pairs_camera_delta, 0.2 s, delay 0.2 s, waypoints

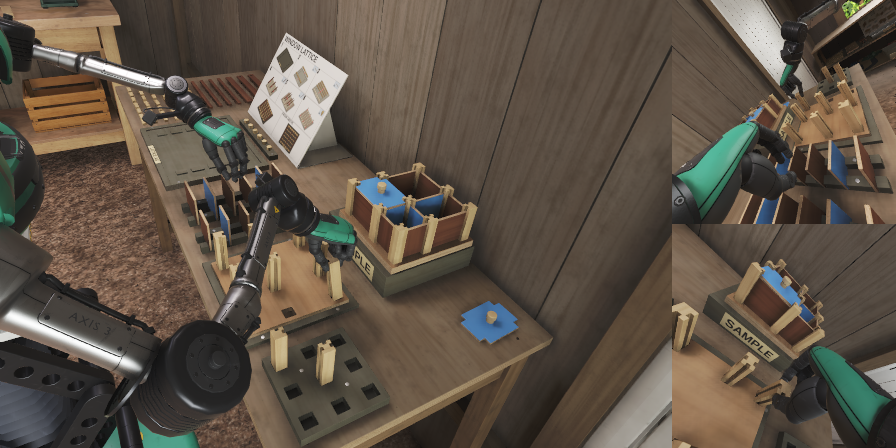R -6 76 883, 4 81 58, 88 -31 37, 5, tips 15 32 124, 16 60 125, 7 45 63, -10 43 56, -22 42 51. L -240 -113 1045, 23 87 43, -82 -7 57, 18, tips 15 -30 124, 24 -63 125, 6 -64 125, -10 -40 66, -21 -39 60. Base. Camera 703, 6 -79 -61

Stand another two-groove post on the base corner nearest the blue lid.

R: position x=+9 y=+8 z=+2 rotation rx=+1.6 ry=-3.3 rz=+4.4 grip=-5 thumb thumb_x=+5 thumb_y=+40 thumb_z=-21 index index_x=+8 index_y=-39 index_z=-24 middle middle_x=+0 middle_y=-1 middle_z=+1 ring ring_x=+0 ring_y=+0 ring_z=+0 little little_x=+1 little_y=-2 little_z=+1 | L: position x=+0 y=+0 z=+0 grip=+1 thumb thumb_x=+0 thumb_y=+0 thumb_z=+0 index index_x=+0 index_y=+0 index_z=+0 middle middle_x=+0 middle_y=+0 middle_z=+0 ring ring_x=+0 ring_y=+0 ring_z=+0 little little_x=-1 little_y=+0 little_z=+1 | base forward=+0 left=+0 turn_left=+0.0
